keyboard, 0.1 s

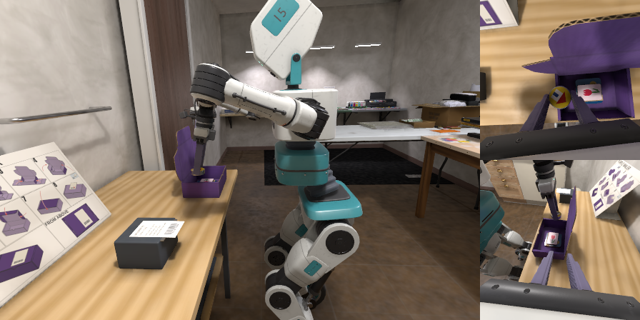R -196 207 1216, -3 70 -71, -99 5 9, 34. L -173 291 933, -21 98 -3, 1 3 100, 54. Base. Camera 1206, -1 27 96, 100 4 0

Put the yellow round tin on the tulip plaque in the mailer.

L> d3 f10 w23 x4
